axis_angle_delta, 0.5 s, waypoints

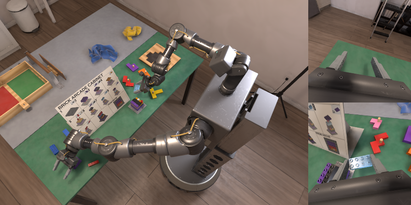R 578 -12 87, 65 28 -71, 40 -92 1, 62. L 604 694 79, 1 84 -54, 100 -1 0, 73. Base. Camera 67 609 1297, 25 -43 -87, -84 -55 3

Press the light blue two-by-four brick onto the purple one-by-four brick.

right position: -2.4 5.9 5.0; rotation: 0.01 0.00 1.00 34.2; gripper: 5.3
left position: 0.0 0.0 0.1
base: 0.0 0.0 0.0
